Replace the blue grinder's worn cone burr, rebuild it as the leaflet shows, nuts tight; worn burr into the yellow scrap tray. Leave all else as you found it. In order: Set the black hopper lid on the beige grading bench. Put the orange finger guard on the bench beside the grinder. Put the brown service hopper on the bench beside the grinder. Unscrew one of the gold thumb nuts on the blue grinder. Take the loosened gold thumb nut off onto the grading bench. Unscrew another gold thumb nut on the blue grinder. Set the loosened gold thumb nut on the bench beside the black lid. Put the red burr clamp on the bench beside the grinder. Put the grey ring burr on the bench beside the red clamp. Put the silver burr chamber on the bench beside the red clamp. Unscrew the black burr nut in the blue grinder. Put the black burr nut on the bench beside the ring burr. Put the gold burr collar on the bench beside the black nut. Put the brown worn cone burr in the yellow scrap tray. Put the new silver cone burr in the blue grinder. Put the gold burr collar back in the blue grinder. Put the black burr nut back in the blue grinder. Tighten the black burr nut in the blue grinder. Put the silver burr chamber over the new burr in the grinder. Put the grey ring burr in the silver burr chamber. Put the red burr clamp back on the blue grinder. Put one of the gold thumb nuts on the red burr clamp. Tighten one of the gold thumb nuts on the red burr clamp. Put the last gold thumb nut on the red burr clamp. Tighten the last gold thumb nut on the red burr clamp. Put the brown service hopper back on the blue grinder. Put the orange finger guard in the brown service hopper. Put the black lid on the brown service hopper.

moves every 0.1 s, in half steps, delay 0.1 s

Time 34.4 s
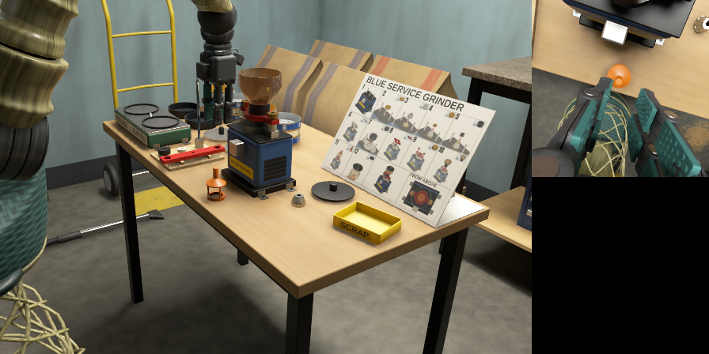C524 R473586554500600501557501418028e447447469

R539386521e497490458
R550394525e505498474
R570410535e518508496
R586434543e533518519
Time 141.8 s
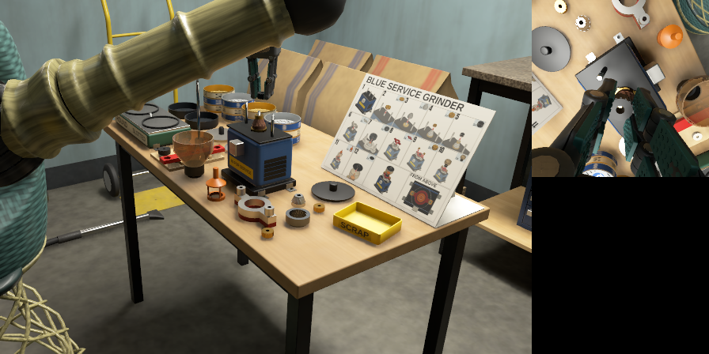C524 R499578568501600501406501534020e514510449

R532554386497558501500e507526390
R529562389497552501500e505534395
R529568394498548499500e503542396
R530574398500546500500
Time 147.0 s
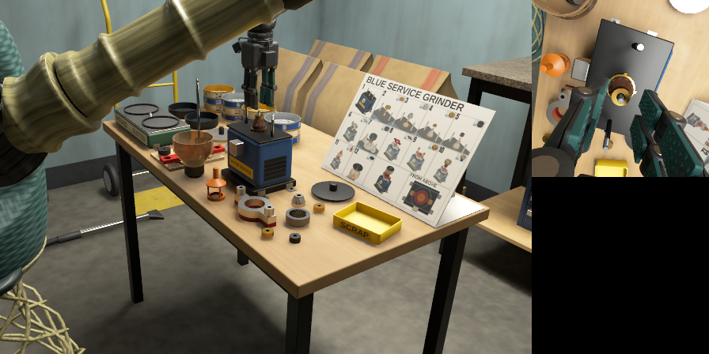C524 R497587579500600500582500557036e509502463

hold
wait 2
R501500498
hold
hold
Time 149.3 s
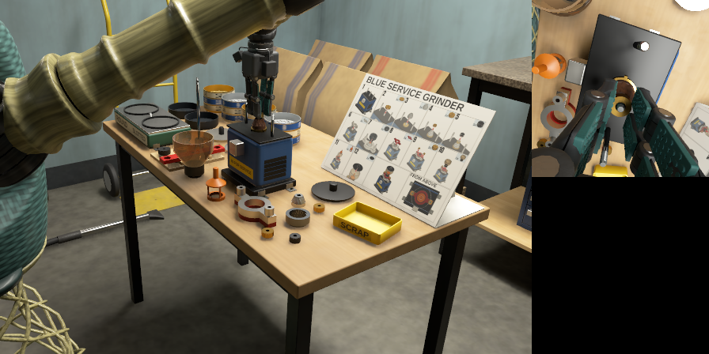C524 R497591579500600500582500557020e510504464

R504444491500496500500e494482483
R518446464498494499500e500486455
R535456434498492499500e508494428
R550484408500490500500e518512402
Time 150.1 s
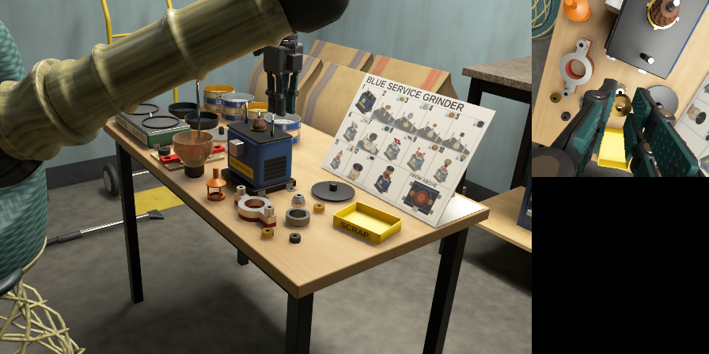C524 R512584550500600500576500565020e513506435

R553564398498494499500e509554403
R553570400498494499500e505556406
R551576404500494500500e500556408
R550578408500494500500e497558416
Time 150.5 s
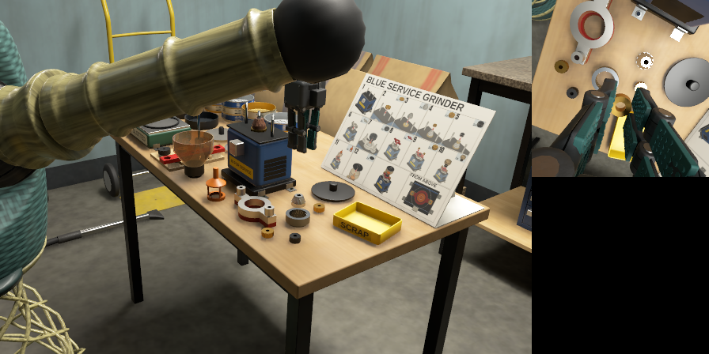C524 R523599528500600500572500569020e515518413

R547584409498492499500e495562421
R545590414498492499500e493560427
R541592424501492498500e492554441
R531594441501492498500e495548457
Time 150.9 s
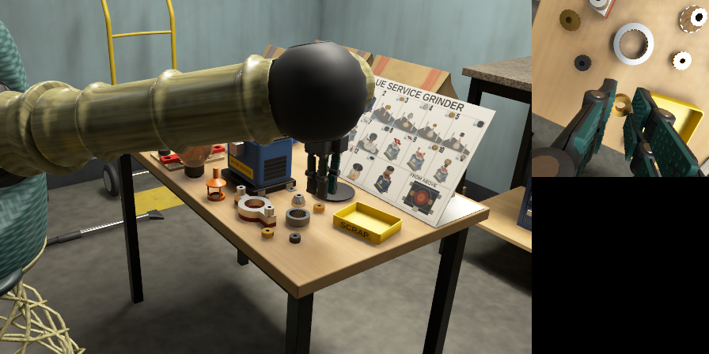C524 R534618509499600500568501573020e514531395

R519588460498492499500e500540477
R509570482
R504546495501498498500
R499530502
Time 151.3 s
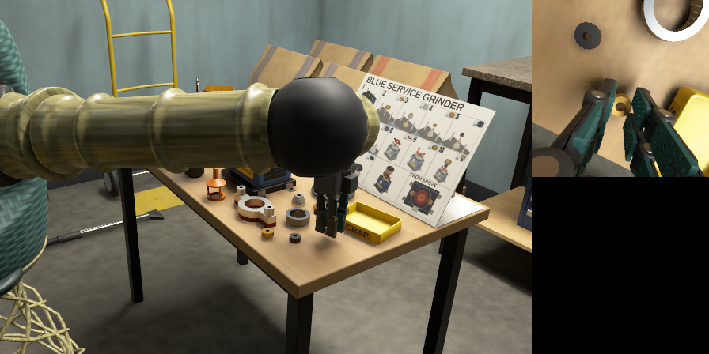C524 R537636501499600499565501576020e513539390

R497522501
R497512501
hold
hold
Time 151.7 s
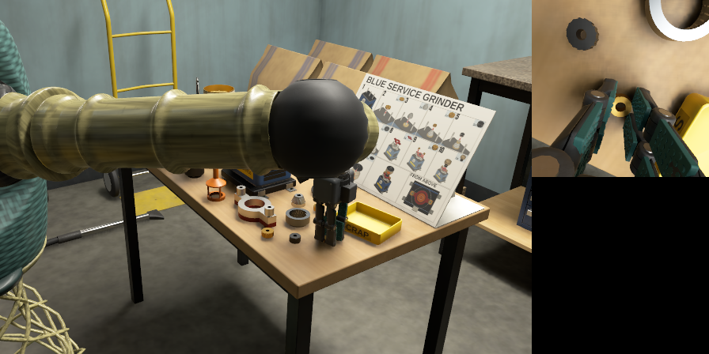C524 R537640501500600500565500576020e514540391

R500500500500500500516
hold
hold
hold
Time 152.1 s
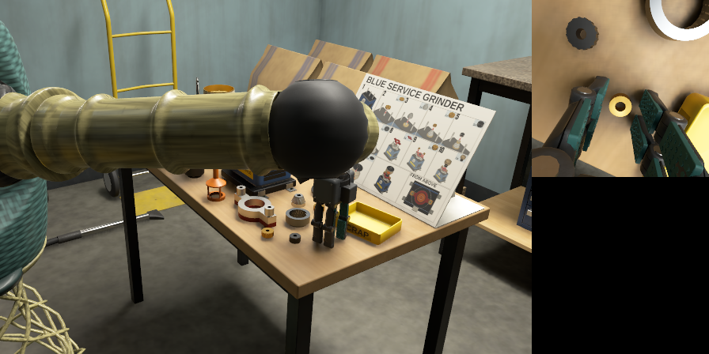C524 R537640501500600500565500576036e514540391

R497488501
R497470503500502500500
R493444514500504500500
R483416534500508500500e500470517
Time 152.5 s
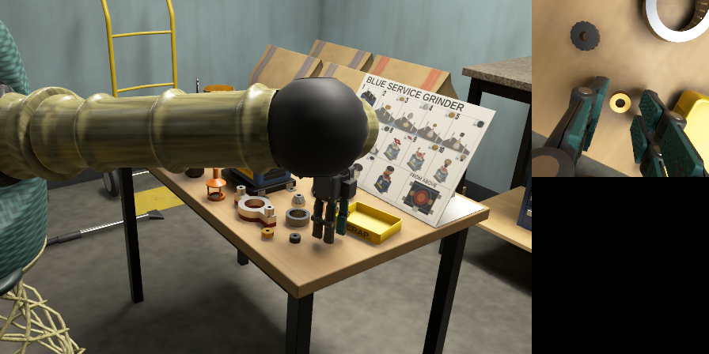C524 R537636501500600500565500576036e514540390

R469402555498508499503e504456536
R461400571498508499500e507448554
R456402582499508502504e507442567
R452408587499506502500e506440575
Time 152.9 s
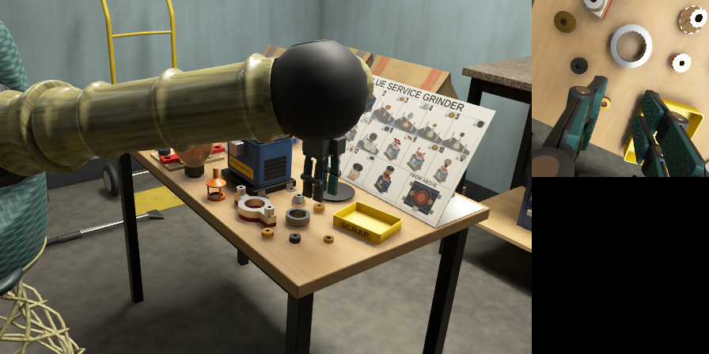C524 R531615514500600500570500572040e514531397

R451414591500506500500e504440581
R450416594500506500500e500440585
R449422596500506500504e496442590
R446428597500506500500e493444593
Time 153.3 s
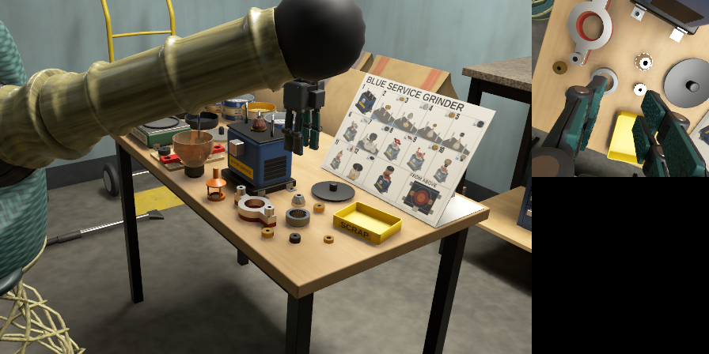C524 R520596534500600499573500568043e515518414

R445432601502506501500e489446596
R443438607502508501500e485450601
R441450610500508500503e483458609
R440464614500508500500e479466614
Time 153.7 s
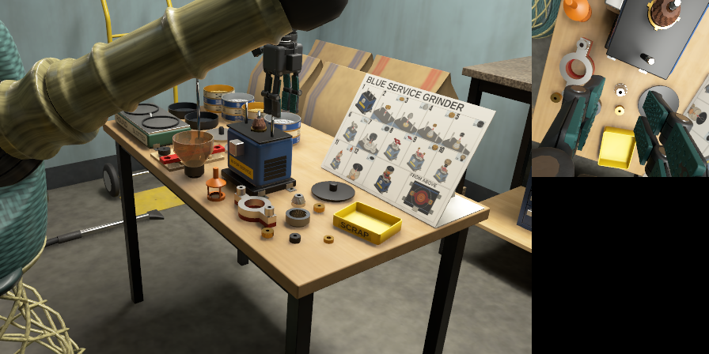C524 R508582557500600499577500564047e513506436

R444496603502510501500e482480604
R455532581502510501500e489498586
R472552551502508501500e497512559
R489552524502506501500e503516531
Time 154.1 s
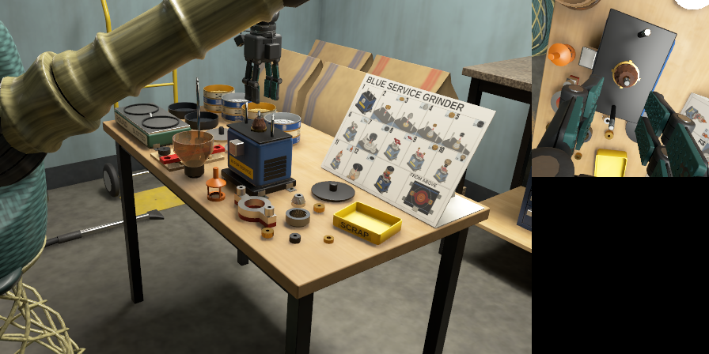C524 R498583577500600499581501559047e509501459

R498534506e505512510
R500514500
hold
hold
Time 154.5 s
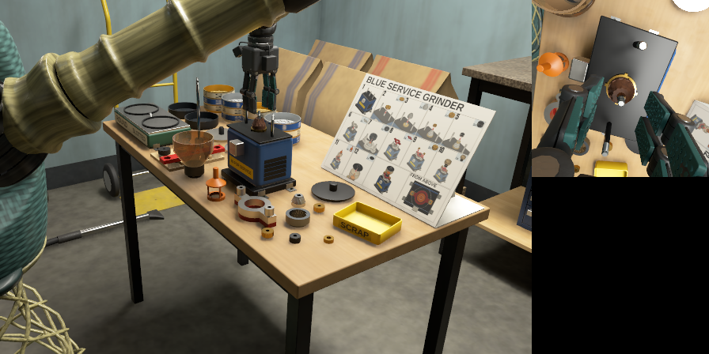C524 R497589579500600500582501557047e509503463

hold
R498512499
R498524499
R500528500
R499528502
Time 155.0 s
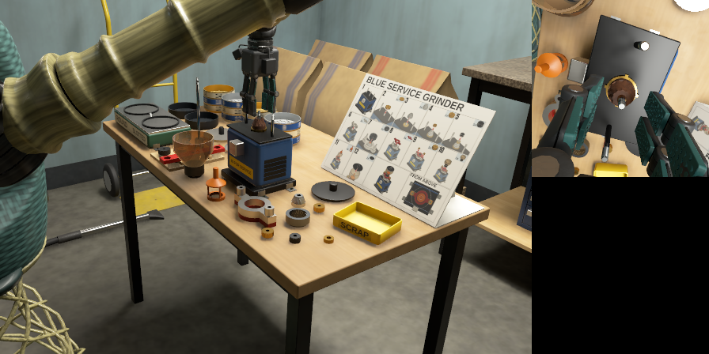C524 R497592579500600500582501557047e510504464

R500526500
R500526500e507516503
R500524500
R500520500
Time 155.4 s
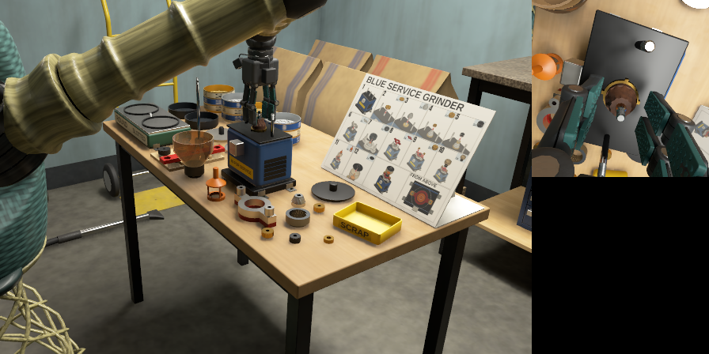C524 R497598579500600500582500557047e510506465

R500510500
hold
hold
R500498500500500500482
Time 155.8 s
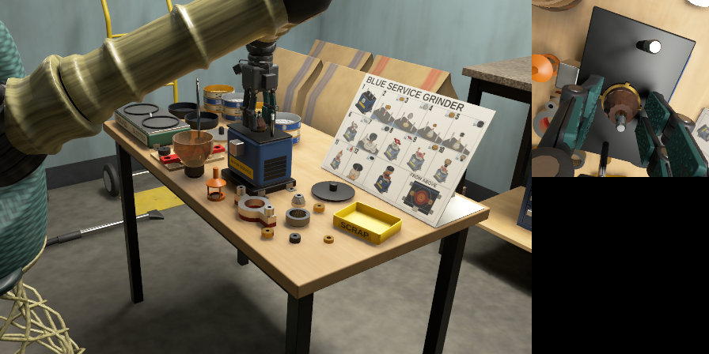C524 R497601579500600500582501557047e511508465

hold
hold
hold
hold
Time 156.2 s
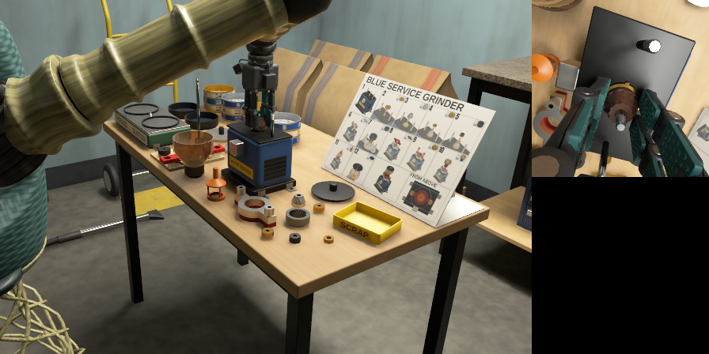C524 R497601579500600500582501557033e511508465

hold
R497500501
hold
R497500503
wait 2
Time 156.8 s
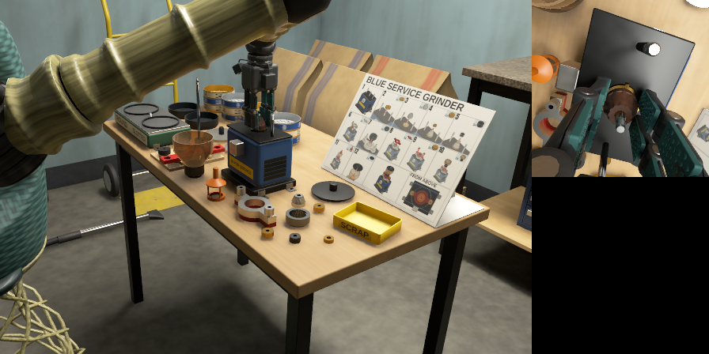C524 R497601579500600500582501557033e511507465

R498484499
R498466499
R498452499e495484492
R498448499e495486492
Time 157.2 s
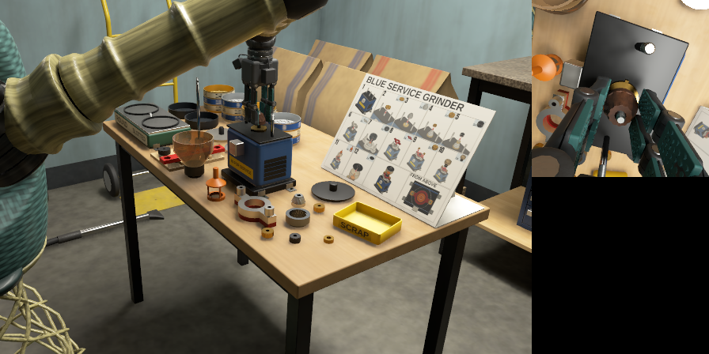C524 R497596579500600500582500557033e510506465

R500446500e491480490
R503442497e490478486
R517434483500496500500e495482473
R537438465500494500500e500488453
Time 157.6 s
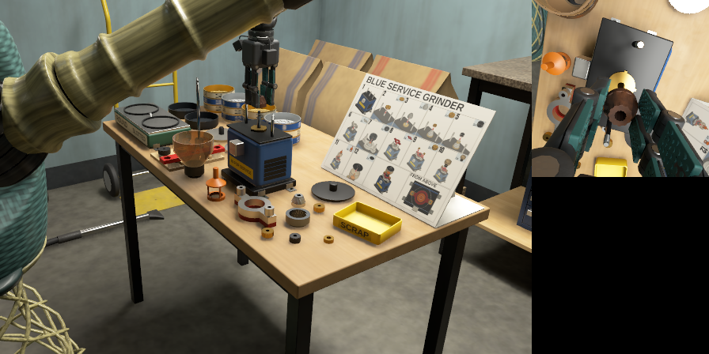C524 R497584578500600500582500557033e509502462

R560464441500492500500e510502433
R578498424498492499500e519520420
R586526419498494499500e524534419
R585544421500496500500e522540423
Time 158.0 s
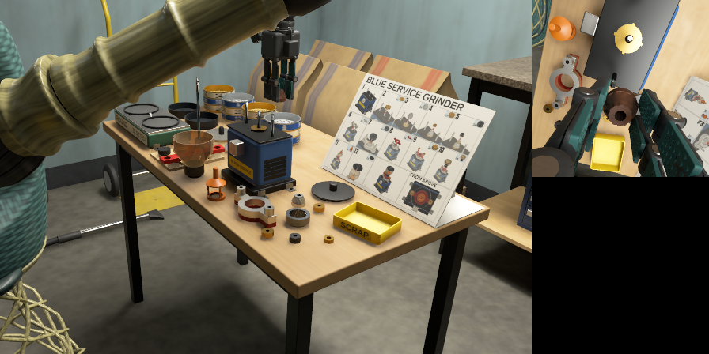C524 R511579565500600500579500562033e511502448

R580554423500496500500e519542428
R578558424498494499500e517544432
R577564426499494497500e515546437
R574568427501496498500e514548441
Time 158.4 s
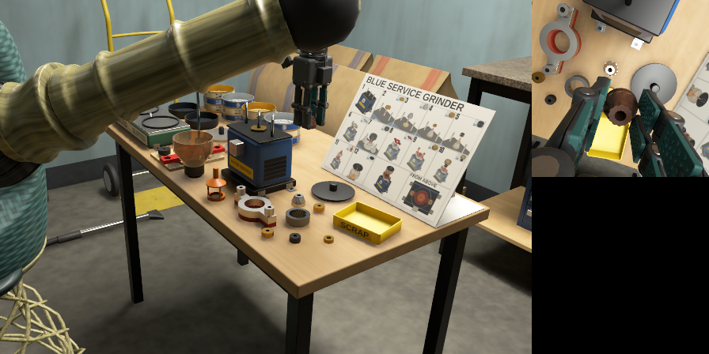C524 R529591548499600500576501565033e515512432

R574570429500496500500e511548442
R571572431500496500500e508544450
R570578432498496499500e507544453
R570576434499494497500e505544457
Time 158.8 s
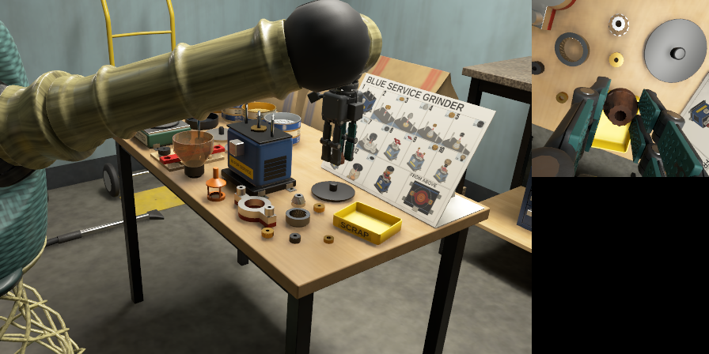C524 R545607532499600500574501567033e518522419

R563576440501494498500e505542463
R551568451501494498500e504536472
R534552466500494500500
R517534483500496500500
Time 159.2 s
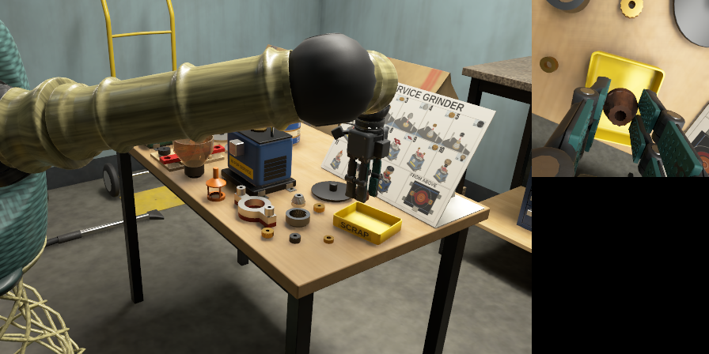C524 R558623519499600500571501571033e519531412

R507516494
hold
hold
hold
hold
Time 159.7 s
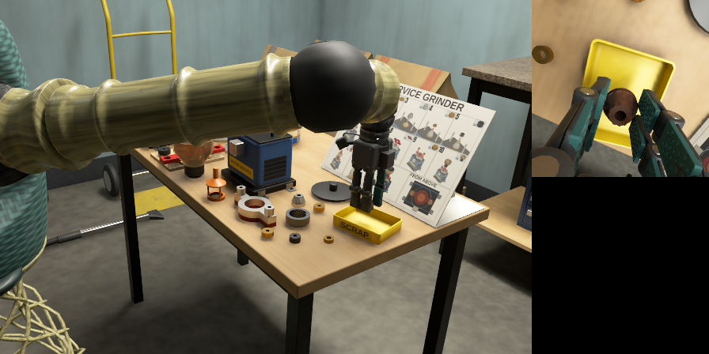C524 R560627518499600500570501572033e519534411

hold
hold
R500496500
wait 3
R503508499
R505522498
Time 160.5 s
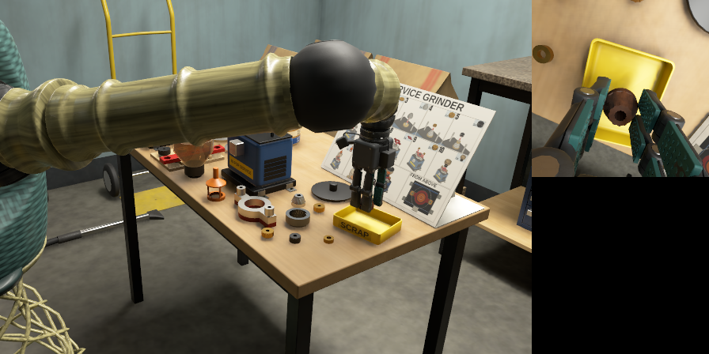C524 R560627518499600500570501571033e519533411

R505536498
R501542498
R499534497e504518501
R500524500
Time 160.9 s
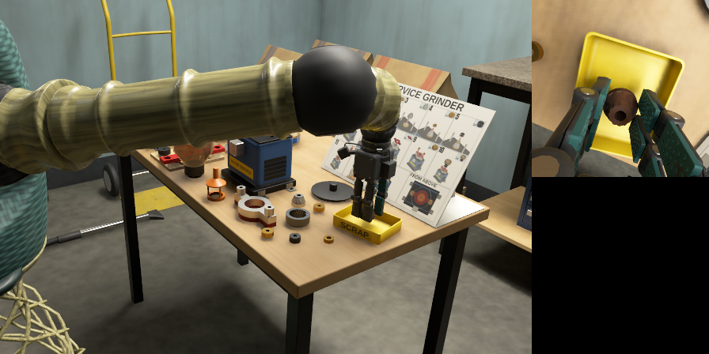C524 R561634517499600499570501571033e520535412

R500518500
R497516501
hold
hold
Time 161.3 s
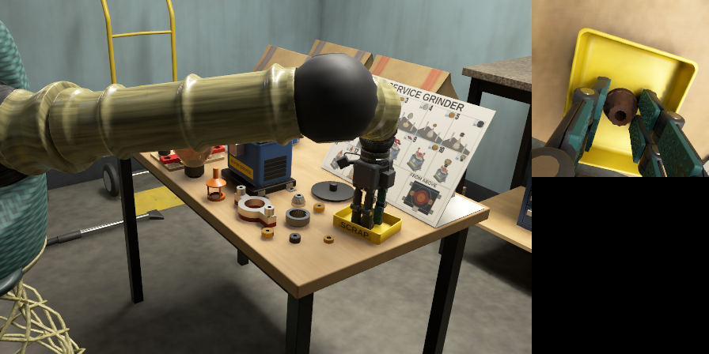C524 R561639517499600500570501571033e520538413

hold
R500502500
hold
R500504500
hold
hold
R500498500
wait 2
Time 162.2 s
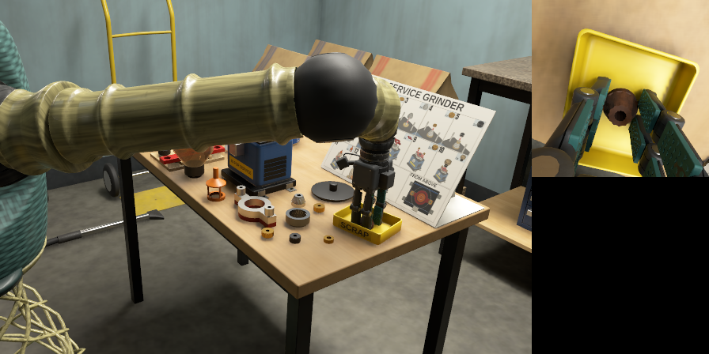C524 R561639517499600500570501571033e520538413

hold
R499500502500500500514
hold
hold
hold
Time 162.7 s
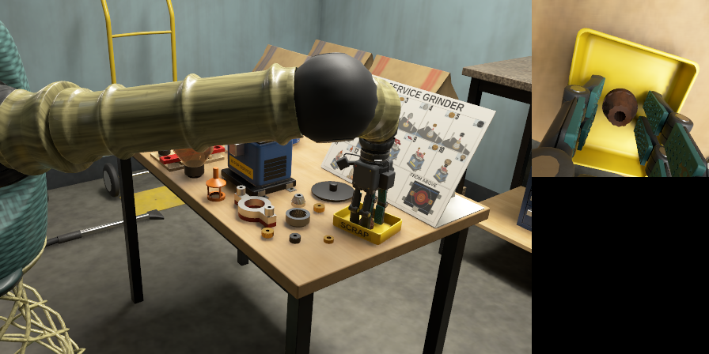C524 R561639517499600500570501571047e520538413

R498494499
R498482499
R497466501
R497452503
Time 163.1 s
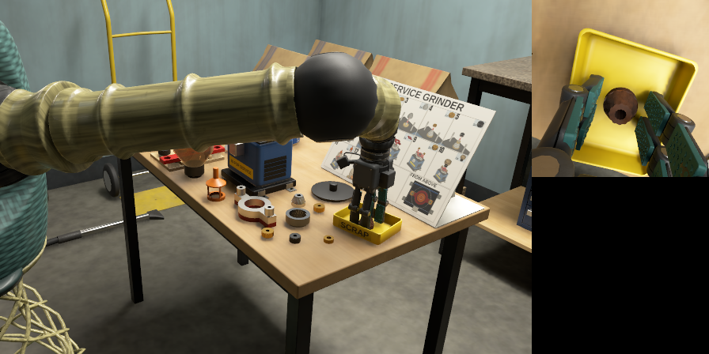C524 R561637517499600500570501571047e520537412

R486448510500504500500
R464456527500508500500e497482507
R440468546498510499500e500482522
R420482560498510499500e503480537
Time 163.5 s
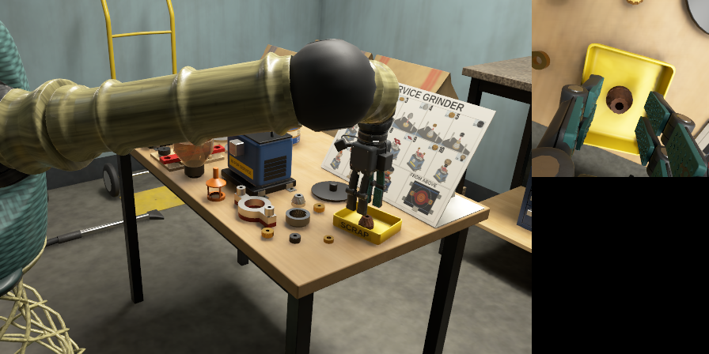C524 R557628520499600500572500569047e519533412

R408494568500510500503e503478548
R403504570500510500500e504480557
R408508568500510500500e504482563
R419510562500508500500e503486559
